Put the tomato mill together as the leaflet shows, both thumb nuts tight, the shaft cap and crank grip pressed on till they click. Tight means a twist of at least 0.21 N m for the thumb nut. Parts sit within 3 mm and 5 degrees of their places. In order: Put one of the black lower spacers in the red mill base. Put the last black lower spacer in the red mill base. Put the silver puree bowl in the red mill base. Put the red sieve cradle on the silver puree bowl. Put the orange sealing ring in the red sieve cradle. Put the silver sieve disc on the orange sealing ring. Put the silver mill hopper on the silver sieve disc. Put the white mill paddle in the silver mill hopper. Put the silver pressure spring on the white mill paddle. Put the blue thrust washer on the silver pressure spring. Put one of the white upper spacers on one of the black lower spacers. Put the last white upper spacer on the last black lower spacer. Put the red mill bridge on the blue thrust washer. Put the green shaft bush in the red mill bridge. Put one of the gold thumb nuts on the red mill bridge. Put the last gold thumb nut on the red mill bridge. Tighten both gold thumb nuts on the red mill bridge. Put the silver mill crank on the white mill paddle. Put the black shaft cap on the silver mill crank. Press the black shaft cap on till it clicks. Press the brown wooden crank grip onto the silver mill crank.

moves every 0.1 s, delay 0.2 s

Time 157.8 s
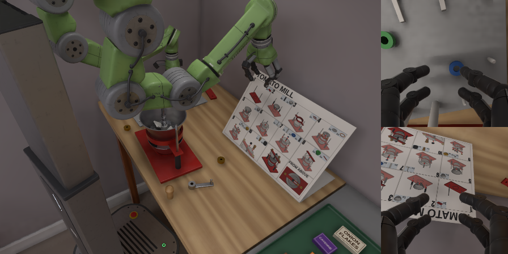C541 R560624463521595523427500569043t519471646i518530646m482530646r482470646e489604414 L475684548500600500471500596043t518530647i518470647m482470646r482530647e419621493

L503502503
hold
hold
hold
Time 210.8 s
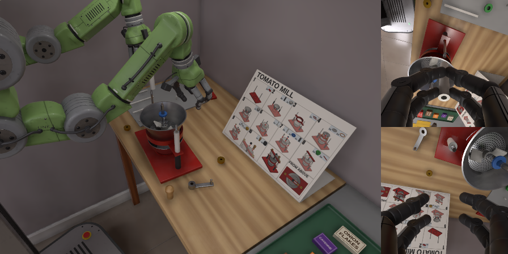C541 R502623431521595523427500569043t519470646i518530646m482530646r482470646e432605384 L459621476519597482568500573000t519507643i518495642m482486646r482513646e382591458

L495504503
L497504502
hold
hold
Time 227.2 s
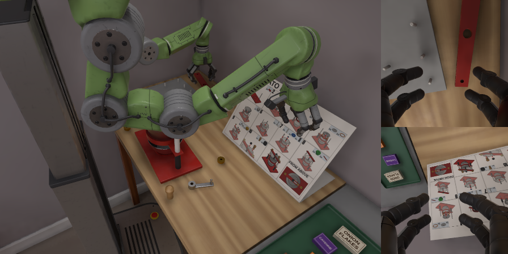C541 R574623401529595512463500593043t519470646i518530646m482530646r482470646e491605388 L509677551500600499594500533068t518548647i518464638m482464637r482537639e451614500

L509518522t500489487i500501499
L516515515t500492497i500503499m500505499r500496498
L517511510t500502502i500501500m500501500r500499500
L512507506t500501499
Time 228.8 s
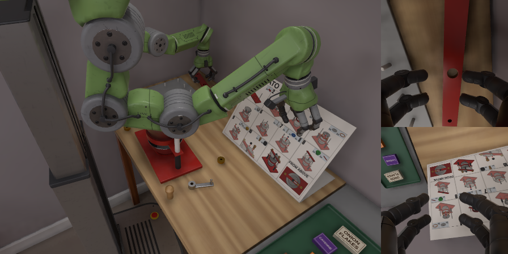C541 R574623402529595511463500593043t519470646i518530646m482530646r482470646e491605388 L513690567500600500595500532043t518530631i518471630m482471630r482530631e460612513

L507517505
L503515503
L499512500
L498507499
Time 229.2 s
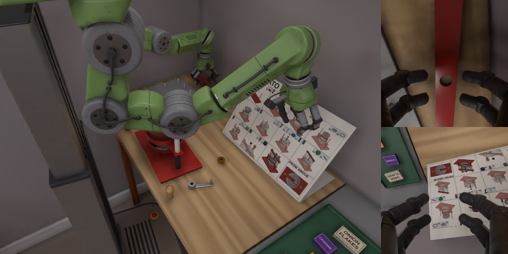C541 R574623402529595511463500593043t519470646i518530646m482530646r482470646e491605388 L515696569500600500595501532043t518530631i518470630m482471630r482530631e463612516

hold
hold
L500499499
hold
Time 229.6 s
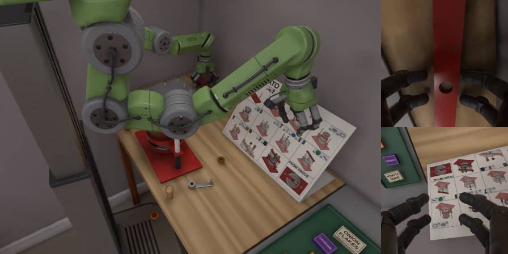C541 R574623402529595512463500593043t519470646i518530646m482530646r482470646e491605388 L515699569500600500595500532043t518530631i518470630m482471630r482530631e464613516

Lt500495500i500503500m500502500r500497500
Lt500489500i500508500m500508500r500492500
Lt500487500i500512500m500512500r500488500
Lt500496500i500512500m500512500r500488500
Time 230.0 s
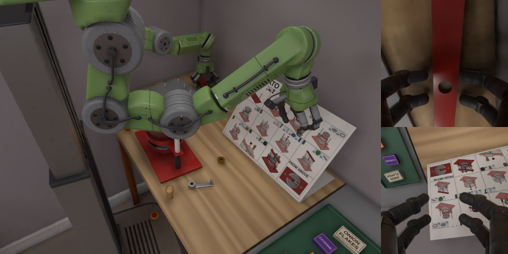C541 R574623402529595511463500593043t519470646i518530646m482530646r482470646e491605388 L516699569500600500595500532039t518527631i518472630m482472630r482528631e464613517

Lt500503499i500503499m500502499r500498499
Lt500498496i500510494m500509495r500492495
L499501499t500492494i500516490m500515491r500484490
Lt500490495i500516491m500516492r500482490
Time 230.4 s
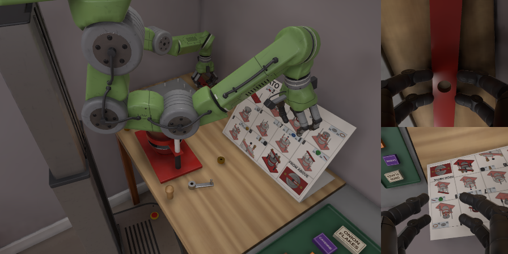C541 R574623401529595512463500593043t519470646i518530646m482530646r482470646e491605388 L515698569500600500595500532030t518524631i518477632m482478631r482523632e464613516

Lt500492496i500513493m500513493r500485492
Li500514493m500514493r500484492
Lt500491496i500515492r500483491
Lm500515492
hold
L499499499
L499496499
L498492498
L496486497
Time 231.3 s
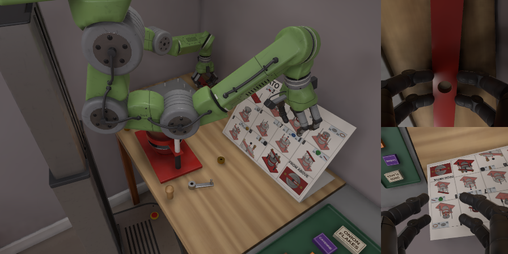C541 R574623402529595512463500593043t519470646i518530646m482530646r482470646e491605388 L515699569500600500595500532028t518523629i518479630m482479630r482522630e464613516

L493481495
L490473489500501500500
L490466482
L496463472500502500500
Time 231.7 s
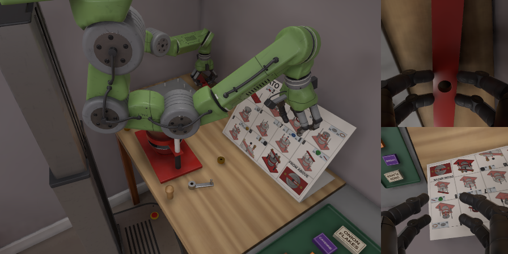C541 R574623402529595511463500593043t519470646i518530646m482530646r482470646e491605388 L514694568500600500595500532028t518523630i518479630m482479630r482522630e461614514

L503464465
L507465462499502501500
L508465461499503501500
L508465461499503500500
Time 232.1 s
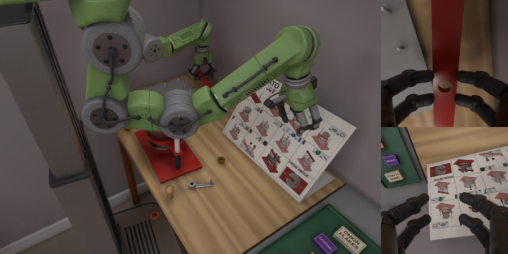C541 R574623402529595511463500593043t519470646i518530646m482530646r482470646e491605388 L512680558501600501595499530028t518523630i518479630m482479630r482522630e455615505

L507465461499503500500
L507465461499503501500
L507465461499503501500
L507466463499503501500
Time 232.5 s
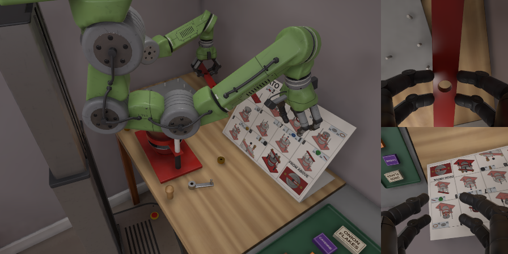C541 R574623402529595511463500593043t519470646i518530646m482530646r482470646e491605388 L516665542501600501597499526028t518523630i518479630m482479630r482522630e452612496

L507469465
L506475471499502500500
L504481479
L501489489
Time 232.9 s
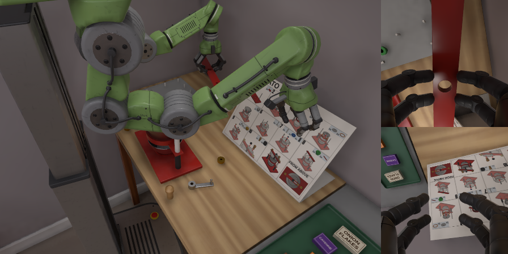C541 R574623401529595511463500593043t519470646i518530646m482530646r482470646e491605388 L519651526501600501597499523028t518523630i518479630m482479630r482522630e452607491

hold
hold
hold
hold
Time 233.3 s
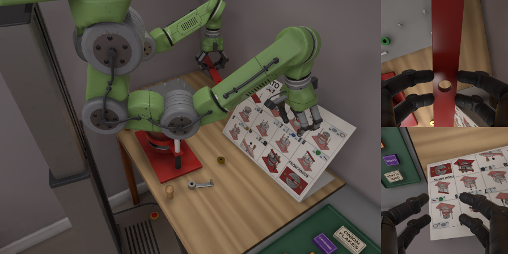C541 R574623401529595512463500593043t519470646i518530646m482530646r482470646e491605388 L520646520501600500598499521028t518523630i518479630m482479630r482522630e452604489

hold
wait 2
L498499500 B497500503
B488498512
B475495526
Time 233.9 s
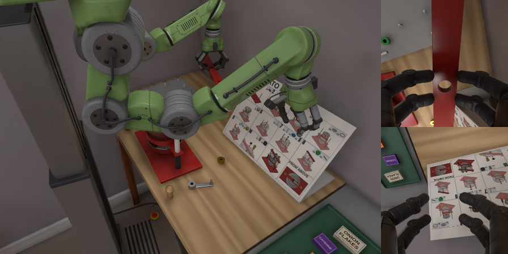C541 R574623401529595512463500593043t519470646i518530646m482530646r482470646e491605388 L520646520501600500598500521028t518523630i518479630m482479630r482522630e452604489

B463493539
B452491549
B444489558
B439487564
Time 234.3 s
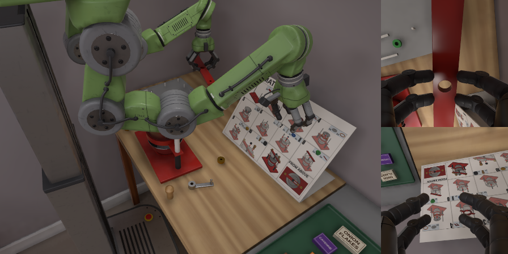C541 R569624407527595513457500590043t519470646i518530646m482530646r482470646e485605387 L506647522500600499596500528028t518523630i518479630m482479630r482522630e439604485

B437487566
B438487564
B442488560
B449489554
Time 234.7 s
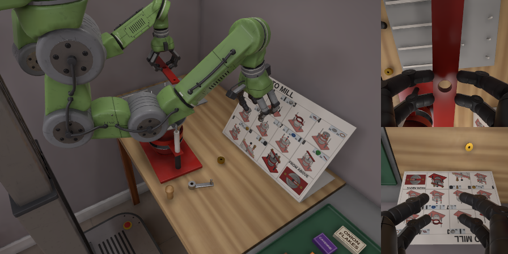C541 R546623418525595518441500581043t519470646i518530646m482530646r482470646e470605384 L464646520501600500589499545028t518523630i518479630m482479630r482522630e406604472

B458492544
B469494533
B482497519
hold
